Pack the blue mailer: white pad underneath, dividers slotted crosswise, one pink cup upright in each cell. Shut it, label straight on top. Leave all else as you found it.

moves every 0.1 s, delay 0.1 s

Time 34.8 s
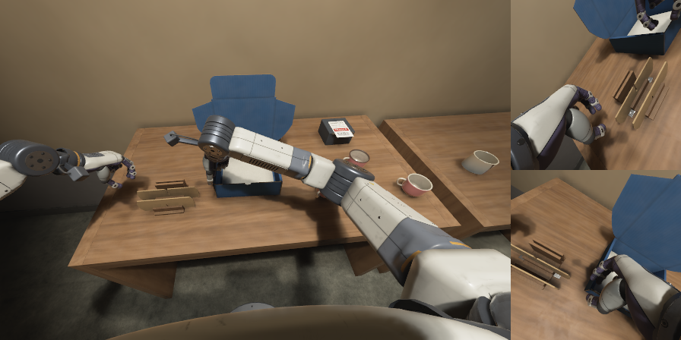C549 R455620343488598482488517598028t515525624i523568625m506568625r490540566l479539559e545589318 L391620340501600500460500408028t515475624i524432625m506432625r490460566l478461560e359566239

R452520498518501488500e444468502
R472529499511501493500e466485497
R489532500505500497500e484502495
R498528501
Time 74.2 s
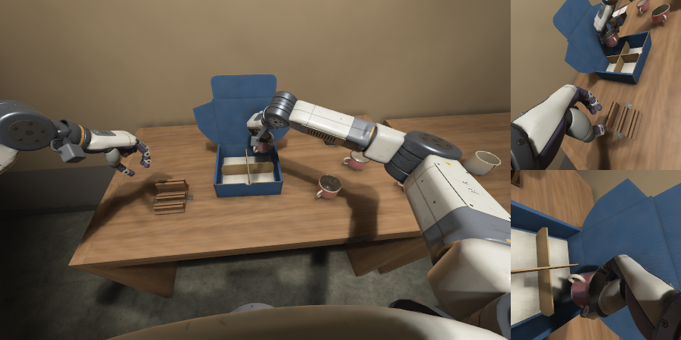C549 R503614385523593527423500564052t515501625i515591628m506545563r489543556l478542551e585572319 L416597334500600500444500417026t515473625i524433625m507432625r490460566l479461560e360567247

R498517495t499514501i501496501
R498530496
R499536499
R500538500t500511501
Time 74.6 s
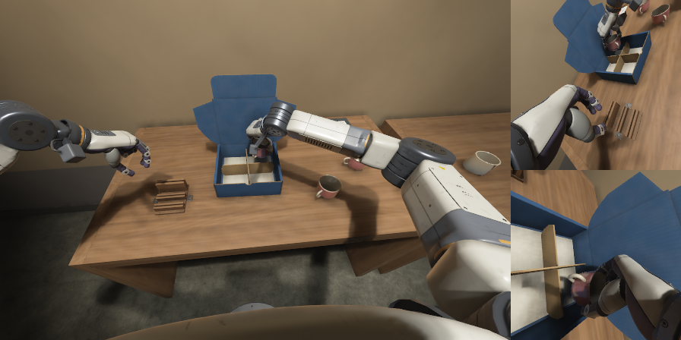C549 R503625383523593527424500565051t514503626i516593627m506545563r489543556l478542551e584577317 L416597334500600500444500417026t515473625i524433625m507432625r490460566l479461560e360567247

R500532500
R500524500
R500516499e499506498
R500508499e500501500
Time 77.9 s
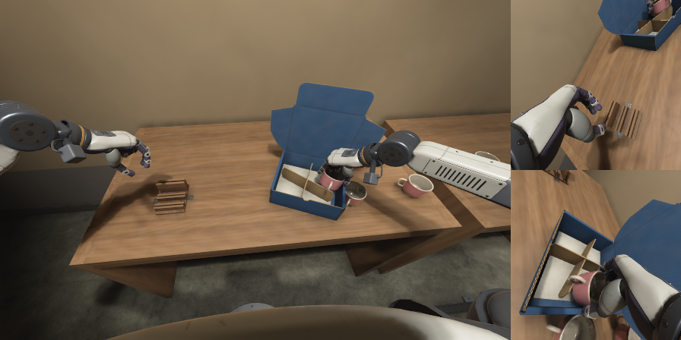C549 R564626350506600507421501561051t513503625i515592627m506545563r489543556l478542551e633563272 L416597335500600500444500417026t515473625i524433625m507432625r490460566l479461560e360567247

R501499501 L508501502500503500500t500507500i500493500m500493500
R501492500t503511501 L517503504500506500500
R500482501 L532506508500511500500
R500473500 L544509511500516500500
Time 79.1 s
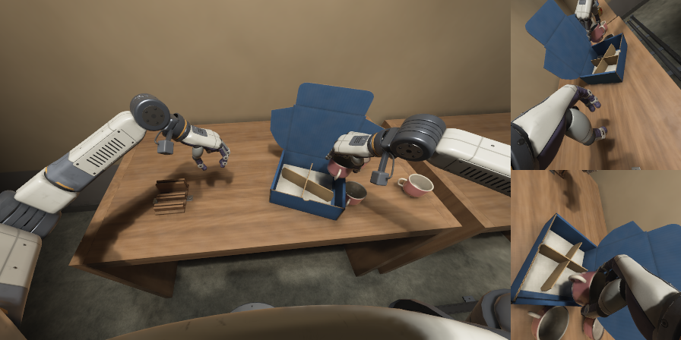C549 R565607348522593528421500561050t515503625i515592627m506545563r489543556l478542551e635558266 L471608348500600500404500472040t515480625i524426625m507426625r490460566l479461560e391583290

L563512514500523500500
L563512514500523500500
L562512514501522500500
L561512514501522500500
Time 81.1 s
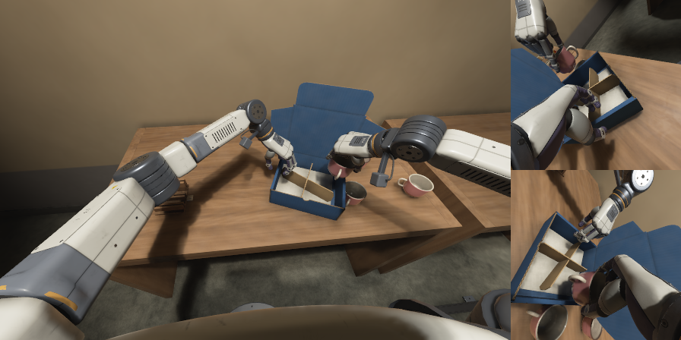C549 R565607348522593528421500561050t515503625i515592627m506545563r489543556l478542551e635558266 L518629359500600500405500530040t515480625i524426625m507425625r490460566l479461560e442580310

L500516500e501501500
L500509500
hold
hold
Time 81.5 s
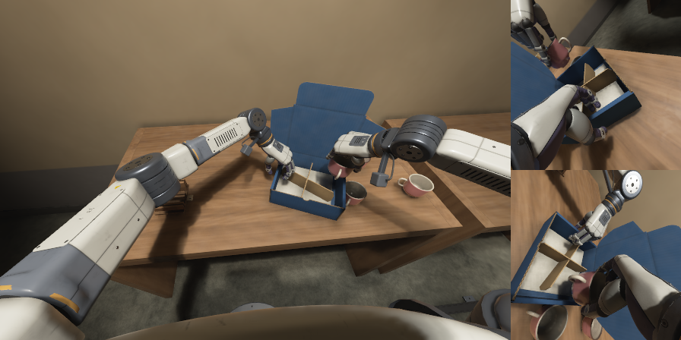C549 R565607348522593529421500561050t515503625i515592627m506545563r489543556l478542551e635558266 L518633359500600500405500530040t515480625i524426625m507425625r490460566l479461560e442580310

hold
Lt500493500i500504500m500505500
hold
Lt500493500i500504500m500505500
Lt500494500i500504500m500505500
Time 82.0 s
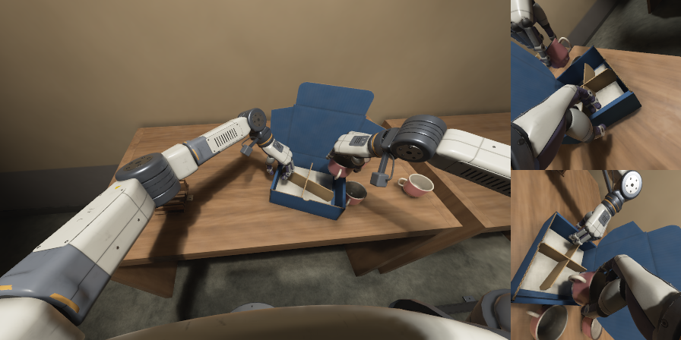C549 R565607348522593529421500561050t515503625i515592627m506545563r489543556l478542551e635558266 L518633359500600500405500530029t515473625i524430625m507430625r490460566l479461560e442580310

Lt500495500i500504500m500505500
Lt500495500i500504500m500505500
Lt500495500i500504500m500505500
Lt500495500i500504500m500505500
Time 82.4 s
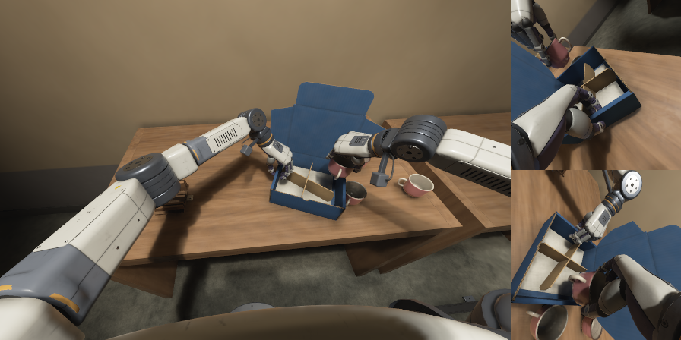C549 R565607348522593529421500561050t515503625i515592627m506545563r489543556l478542551e635558266 L518633359500600500405500530017t515467625i524435625m507437625r490460566l479461560e442580310

Lt500495500i500504500m500505500
Lt500500499i500504500m500505500
Li500504500m500505500
Li500504500m500506500
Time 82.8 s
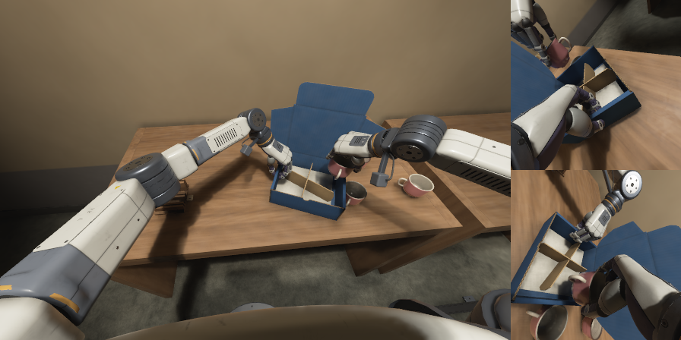C549 R565607348522593528421500561050t515503625i515592627m506545563r489543556l478542551e635558266 L518633359500600500405500530010t515466624i524440625m507443626r490460566l479461560e442580310

Li500505500m500501500
Li500505500
Lt499500500i500505500
Lt500499500i499501500m499502499
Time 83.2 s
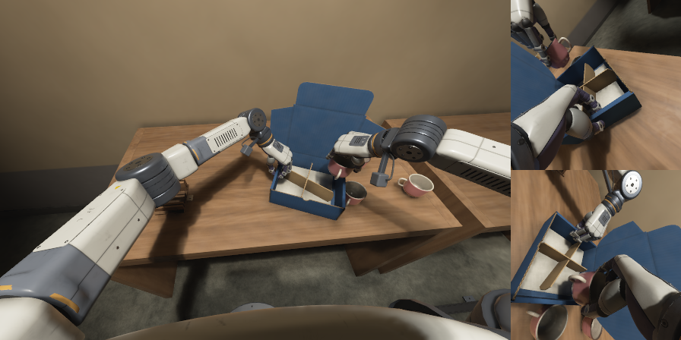C549 R565607348522593529421500561050t515503625i515592627m506545563r489543556l478542551e635558266 L518633359500600500405500530009t515468624i525445626m507444626r490460566l479461560e442580310

Lt501488497i498504498m499507497r500500499l500500499
Lt502478492i497509496m499511495r500500497l501500497
L499500500t503472488i497513494m499513493
L497500500500499500500m499513493r500500497l501500497
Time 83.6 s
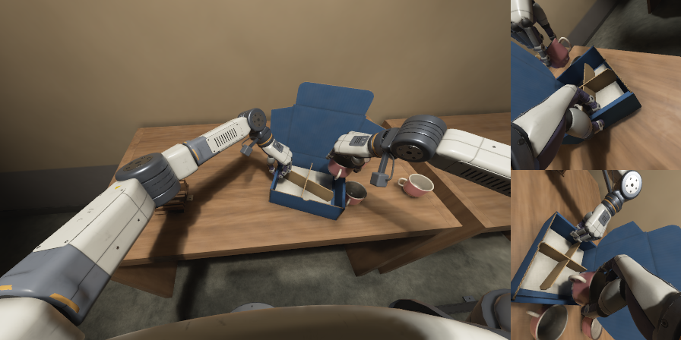C549 R565607348522593528421500561050t515503625i515592627m506545563r489543556l478542551e635558266 L518633359500600500405500530004t515465624i523446625m506446625r490460563l479461557e442580310

L493499501500496500500m499514493r500500497
L484499503500492500500r500500497l500500498
L476499505500490500500r500500497l500500498
L467500505500491500500
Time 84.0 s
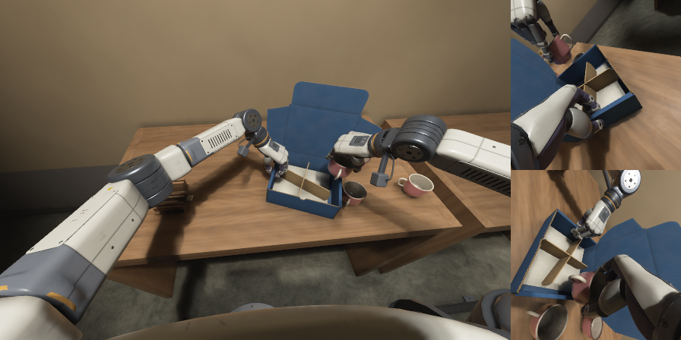C549 R565607348522593529421500561050t515503625i515592627m506545563r489543556l478542551e635558266 L512633360500600500402500521004t515465624i523446625m507445625r490460560l479461555e435581309

L462500503500492500500r500499497l500499498
L460500501500491500500e459501491
L459500500500490500500
L458499499500490500500r499499499l500499498
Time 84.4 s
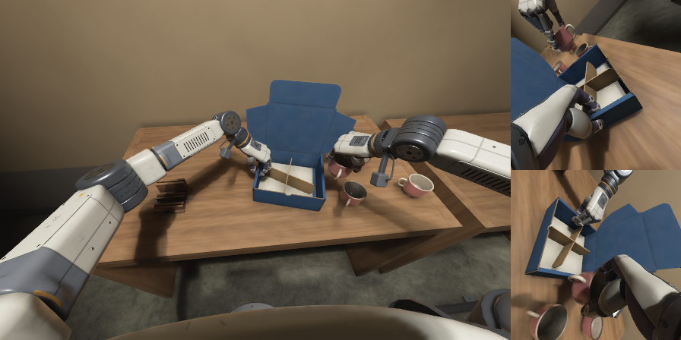C549 R565607348522593529421500561050t515503625i515592627m506545563r489543556l478542551e635558266 L497633361500600500400500509004t515465624i523446625m507445625r491459557l479460553e419582306

L459500499500489500500
L459500501500489500500
L459500502500490500500m498515492r500498499l500499500
L459500504500491500500e472496487
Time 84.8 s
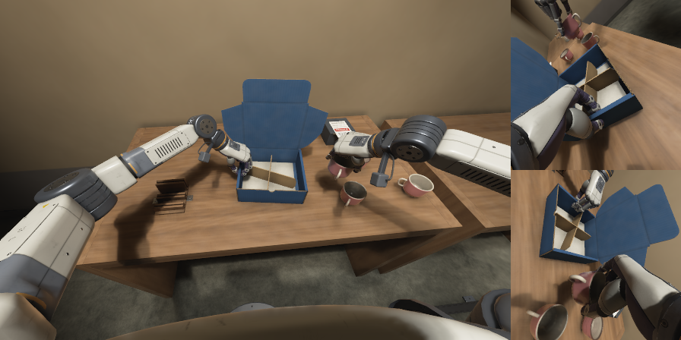C549 R565607348522593529421500561050t515503625i515592627m506545563r489543556l478542551e635558266 L480633361500600500400500494004t515465624i523446625m508445625r490458556l478459551e405583299

L460499506500492500500
L463499507500494500500
L467500507500495500500
L475500505499496500500
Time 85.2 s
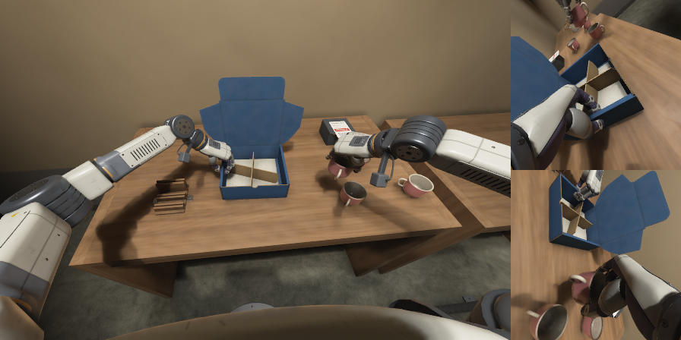C549 R565607348522593529421500561050t515503625i515592627m506545563r489543556l478542551e635558266 L465633363500600501401501485004t515465624i523446625m509446625r490457556l478458551e396582294

L484500503
L493500501500499501500
Li498511496m496516492
hold
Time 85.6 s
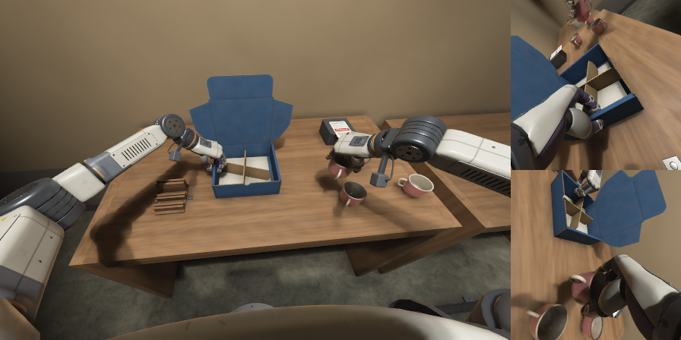C549 R565607348522593528421500561050t515503625i515592627m506545563r489543556l478542551e635558266 L460634364500600500402500483004t515465624i523446625m507445625r490457556l478458551e394582293

hold
Lt503486496i499505498m502508496
L500499500t501499500i500499500m503500500
Lt501501500i500497500m502498500
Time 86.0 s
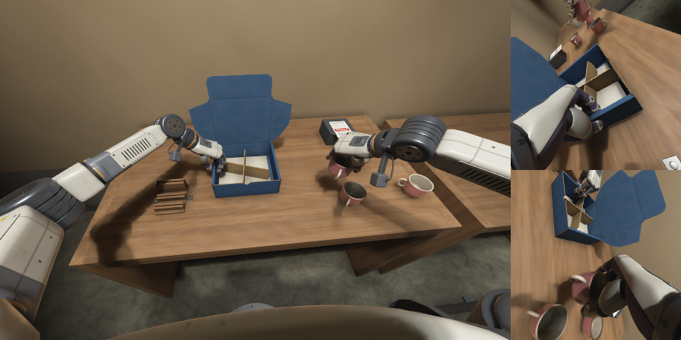C549 R565607348522593528421500561050t515503625i515592627m506545563r489543556l478542551e635558266 L460633364500600500401500483006t514466624i523446625m506445626r490457556l478458551e394582293

L500499500t501503500i500496500m501495500
Lt501509499i501488500m501487499r500501502l500501501
Lt501513499i501486500m501485499r500503503l501502505
Lt500507500m500490500r500502506l500501503
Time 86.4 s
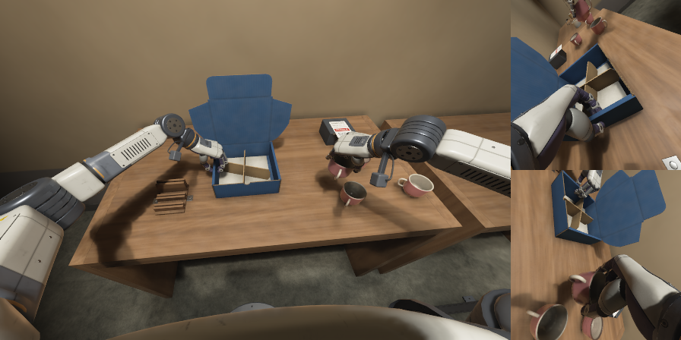C549 R565607348522593529421500561050t515503625i515592627m506545563r489543556l478542551e635558266 L460633364500600500402500483027t515475624i523435625m507433625r490459558l478459553e394582293

Lr500501504l501502503
Lm499500500l501502503
Lr500500502
Lt500499500r500500502
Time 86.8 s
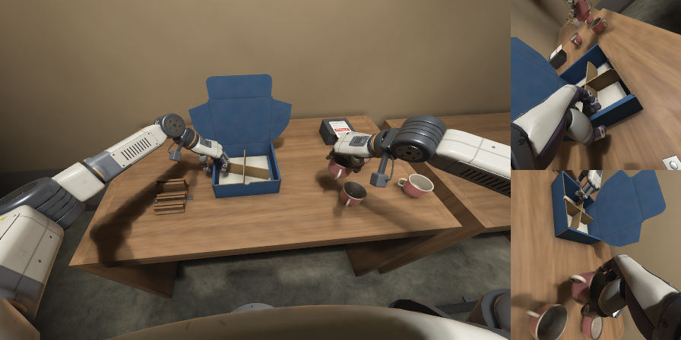C549 R565607348522593529421500561050t515503625i515592627m506545563r489543556l478542551e635558266 L460633364500600500402500483033t515477624i524430625m506429625r490460563l479462557e394582293

Lr500500502l500500502
L500499500r500500502
Lr500500502
Ll500499501
L500499500
L500495500
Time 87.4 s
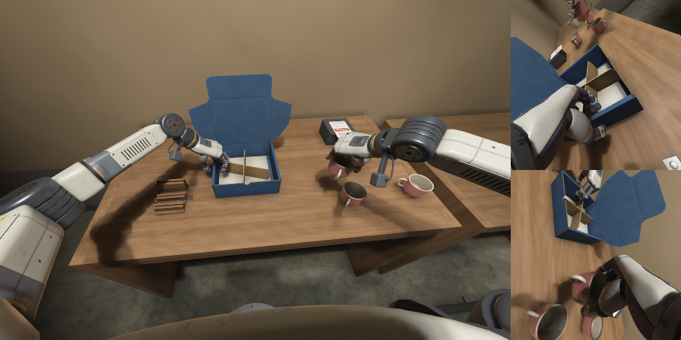C549 R565607348522593528421500561050t515503625i515592627m506545563r489543556l478542551e635558266 L460633364500600500402500483032t515477624i524430625m506429625r490460566l478461560e394582293

L500490500
L501481500500499499500
L503470500500497499500
L513470499500491500500e496486503
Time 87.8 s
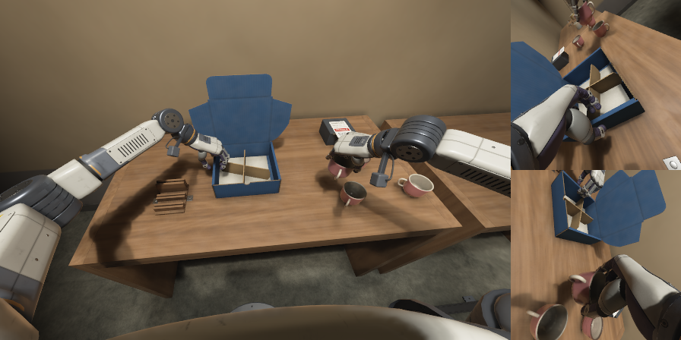C549 R565607348522593528421500561050t515503625i515592627m506545563r489543556l478542551e635558266 L461625364500600500402500481032t515477624i524430625m506429625r490460566l478461560e393579294

Rt499510501i501493501 L528480499500481500500e498488503
L535491499500476499500
L532497499501478498500
L527500499501481499500
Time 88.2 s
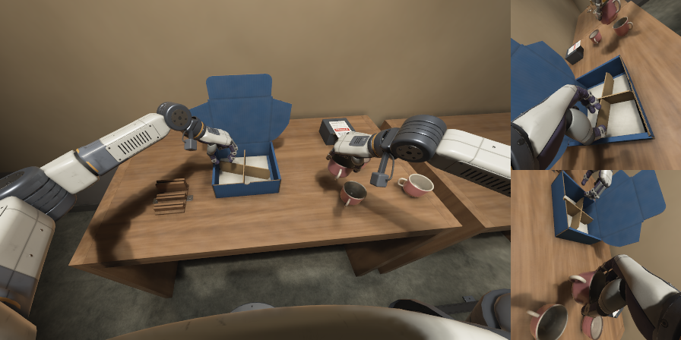C549 R565607348522593529421500561049t514504626i516591628m506545563r489543556l478542551e635558266 L473620364501600501411501455032t515477624i524430625m506429625r490460566l478461560e394576295

L524501499500483499500
L523501499500483499500
L523501499500483499500
L524501499501483499500
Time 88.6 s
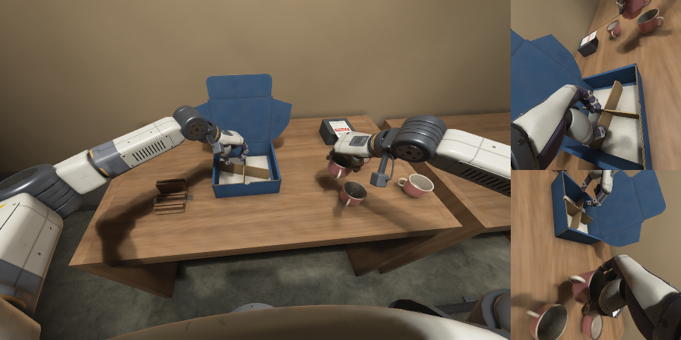C549 R565607348522593528421500561048t514505626i516591628m506545563r489543556l478542551e635558266 L482620364502600501424502435032t515477624i524430625m506429625r490460566l478461560e397576298

Rt501509500 L524501499501483500500
L529501499501480500500
Rt502509500 L538501499501473499500e534504516
L544504498501469499500
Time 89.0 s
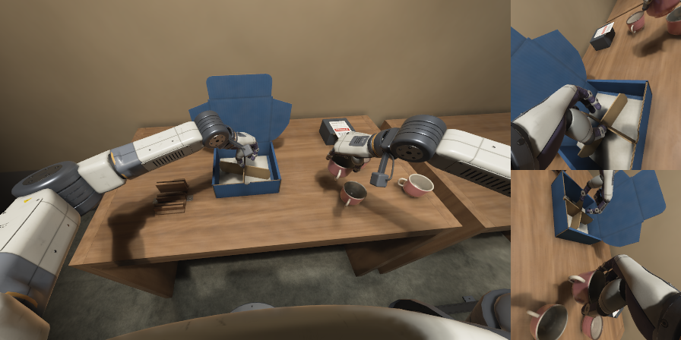C549 R565607348522593528421500561049t514504626i516591628m506545563r489543556l478542551e636558266 L495621363502600503447504416032t515477624i524430625m506429625r490460566l478461560e407578303

L544509499501469499500
L533519499501476500500
L517528500501488500500
L503530500
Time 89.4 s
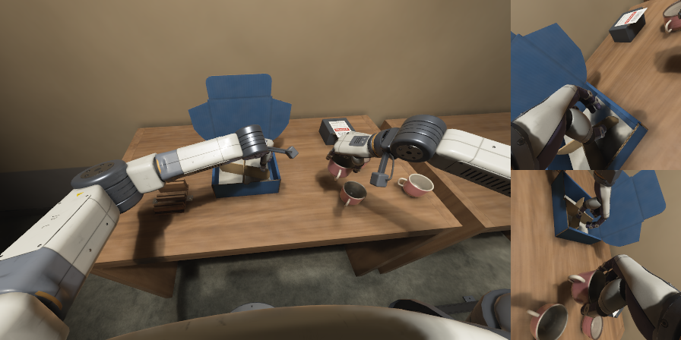C549 R565607348522593528421500561049t515504626i516591628m506545563r489543556l478542551e635558266 L507628363501600505476505403032t515477624i524430625m506429625r490460566l478461560e423584306

L499525500
L499516500
hold
hold
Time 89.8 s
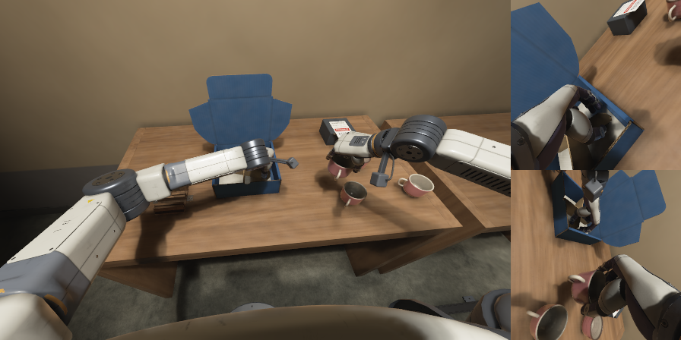C549 R565607348522593529421500561049t515504626i516591628m506545563r489543556l478542551e635558266 L508635363501600505476505403032t515477624i524430625m506429625r490460566l478461560e424588305

hold
hold
Lt500496500i500504500m500504500
hold
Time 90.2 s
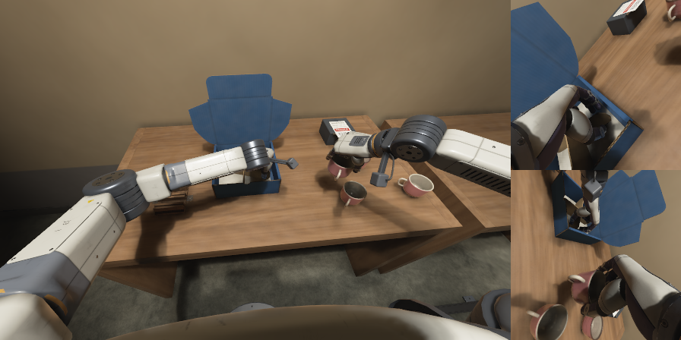C549 R565607348522593528421500561049t515504626i516591628m506545563r489543556l478542551e635558266 L508635363501600505476505403030t515476624i524431625m506430625r490460566l478461560e424588305

Lt500496500i500504500m500504500
Lt500497500i500504500m500505500
Lt500497500i500504500
Lt500497500i500504500m500505500
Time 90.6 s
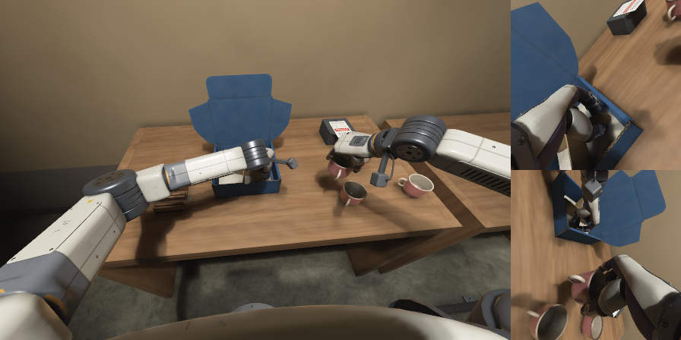C549 R565607348522593528421500561049t515504626i516591628m506545563r489543556l478542551e635558266 L508635363501600505476505403020t515471624i524436625m506437625r490460566l478461560e424588305

Lt500497500i500504500m500505500
Lt500497500i500504500m500505500
Lt500497500i500504500m500505500
Lt500502500i500504500m500505500
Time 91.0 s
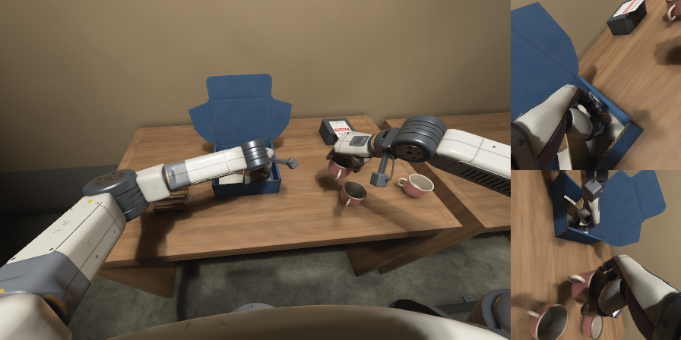C549 R565607348522593528421500561049t515504626i516591628m506545563r489543556l478542551e635558266 L508635363501600505476505403011t515467624i524441625m506443625r490460566l478461560e424588305

Li500504500m500505500
Li500505500m500505500
Li500505500m500504500
Lt500499500i500502500m500501500
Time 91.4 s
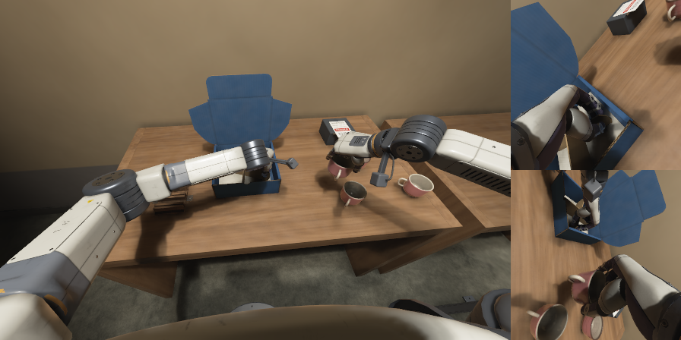C549 R565607348522593529421500561049t515504626i516591628m506545563r489543556l478542551e635558266 L508635363501600505476505403008t515470624i524447625m506448626r490460566l478461560e424588305

Lt500494499i499501499m500502499l500500499
Lt501488497i499503498m500504497r500500497l501500497
Lt501485496i499505498m500506497
Lt501489497m499506497r500500497l501499497
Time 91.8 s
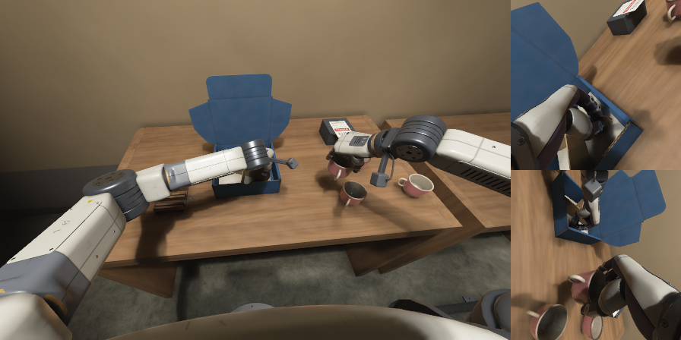C549 R565607348522593529421500561049t515504626i516591628m506545563r489543556l478542551e635558266 L508635363501600505476505403000t515464623i523450624m506450625r490460563l479461557e424588305

L500500500500499500500i499504499m499507497r500500497l501500498
L501500503500496500500t501490497i499505498m499508496l500500498
L502500506500493500500r500500497l500500498
L503500509500490500500l500500498
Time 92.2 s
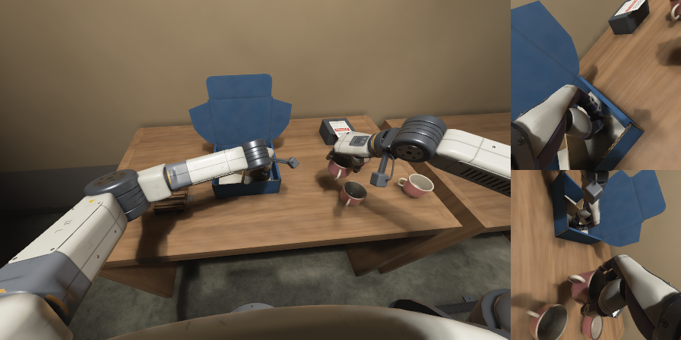C549 R565607348522593529421500561049t515504626i516591628m506545563r489543556l478542551e635558266 L508635365501600505481505402000t515464623i523451624m506450625r490460560l479460554e425588305

L503500511500489500500r500499497l500499498e515497504
L502500512500488500500
L502499512500488500500
L502500511500488500500m500506497r499499499l500499498
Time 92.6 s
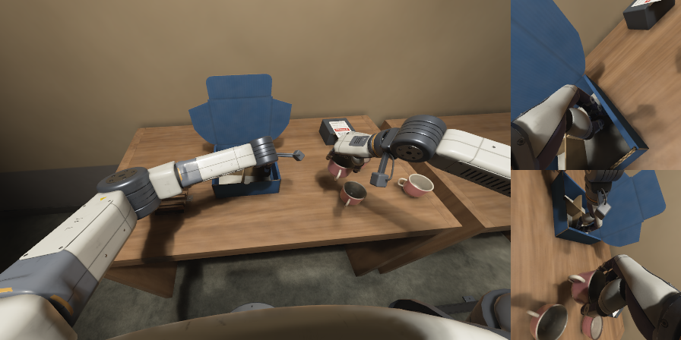C549 R565607348522593529421500561049t515504626i516591628m506545563r489543556l478542551e635558266 L509635369500600505497505400000t515464623i523450624m506451625r490459558l479459553e432587306

L501500512501488500500
L500500510501489500500
L499500509500491500500r500499499
L500500505500495500500
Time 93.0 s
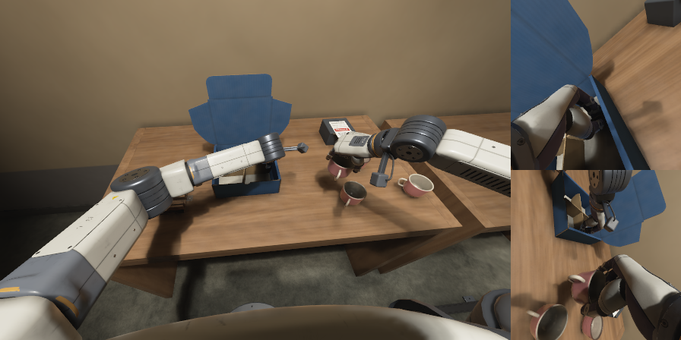C549 R565607348522593528421500561049t515504626i516591628m506545563r489543556l478542551e635558266 L509635373500600505512505401000t516464623i523450624m507451625r490458557l478459551e438587307

hold
hold
hold
L499500502500498500500
L499500505500496500500
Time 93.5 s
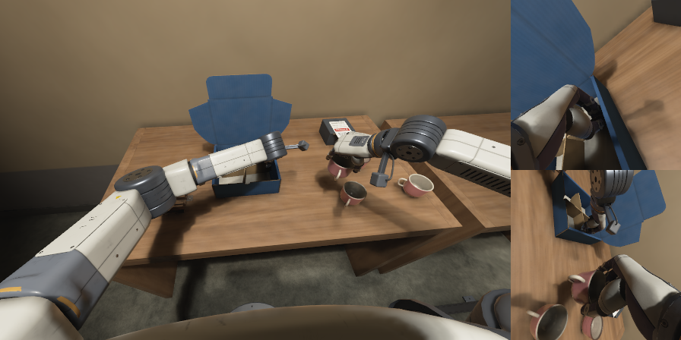C549 R565607348522593529421500561049t515504626i516591628m506545563r489543556l478542551e635558266 L509635374499600505514505401000t516464623i523450624m507451625r490458556l478459551e439587307

L499500507500495500500e507494503
L498500507500494500500e507492504
L498500507500492500500e509491504
L498500506500491500500e511491504
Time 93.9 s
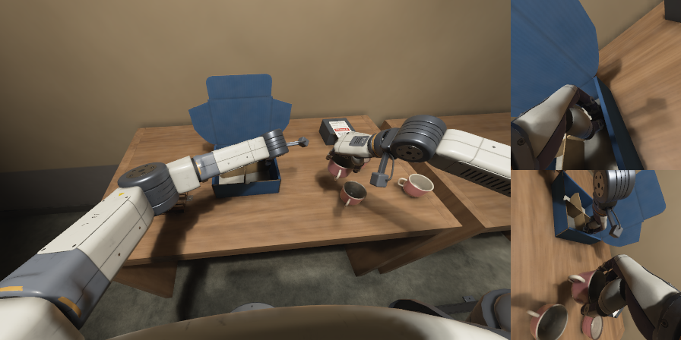C549 R565607348522593528421500561049t515504626i516591628m506545563r489543556l478542551e635558266 L508635377499600505523505403000t516464623i523450624m507451625r490458556l478459551e442584308

L498499506500491500500e509491503
L498499505500493500500e508493503
L500500503500496500500e506495502
hold
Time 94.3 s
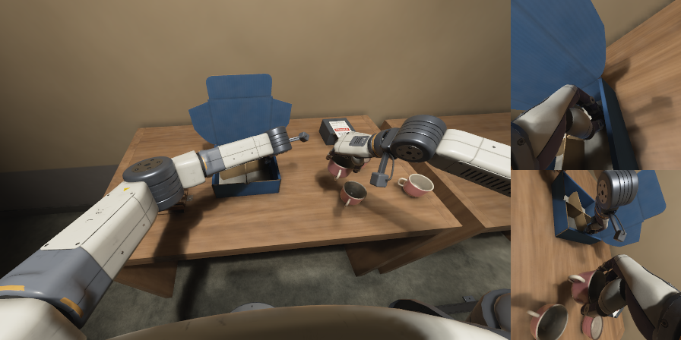C549 R565607348522593528421500561049t515504626i516591628m506545563r489543556l478542551e635558266 L508635379499600505533505406000t516464623i523450624m507451625r490458556l478459551e445581309

L500500498500502500500
L500500496500506500500
L500500494500509500500
L501500493500510500500
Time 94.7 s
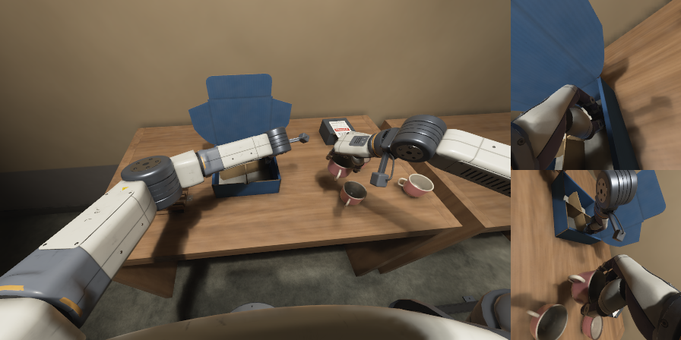C549 R565607348522593529421500561049t515504626i516591628m506545563r489543556l478542551e635558266 L508635378499600505526505404000t516464623i523450624m507451625r490458556l478459551e442582309

L502500492500510500500
L502500493500510500500
L502500493500509500500
L501500494500507500500
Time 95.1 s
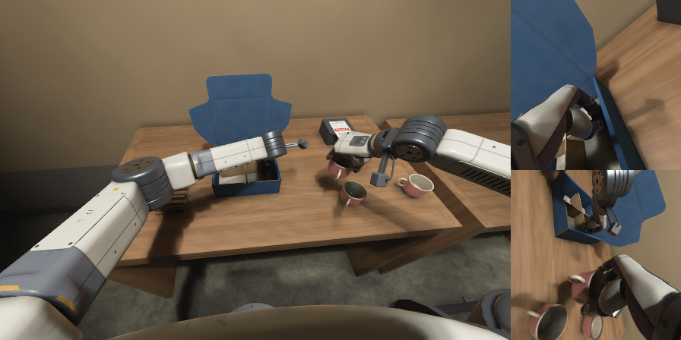C549 R565607348522593529421500561049t515504626i516591628m506545563r489543556l478542551e635558266 L509635375499600505513505401000t516464623i523450624m507451625r490458556l478459551e438582309

L501500496500504500500
hold
hold
L500500501500502500500
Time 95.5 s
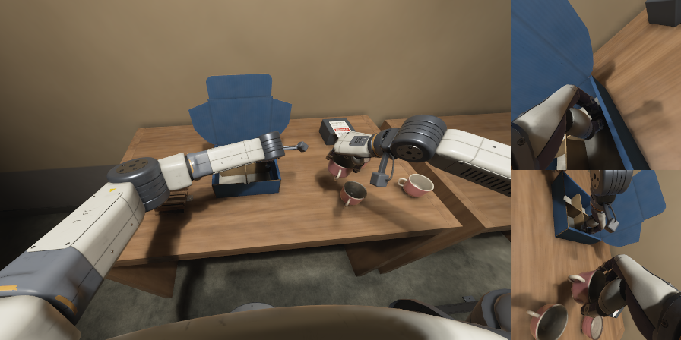C549 R565607348522593528421500561049t515504626i516591628m506545563r489543556l478542551e635558266 L509635374499600505509505401000t516464623i523450624m507451625r490458556l478459551e436582309

L500499501500505500500
L499499501500506500500
L500500501500505500500
L500500501500503500500
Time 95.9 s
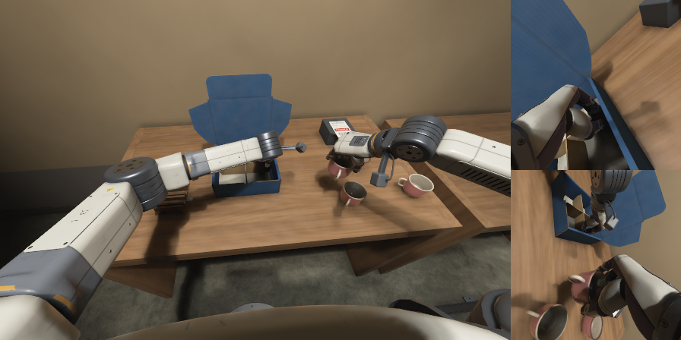C549 R565607348522593529421500561049t515504626i516591628m506545563r489543556l478542551e635558266 L509635374500600505502505400000t516464623i523450624m507451625r490458556l478459551e435582309

L500500500
hold
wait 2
Lt500494498i499502499m499503498
Lt501500500i500501500m500501500
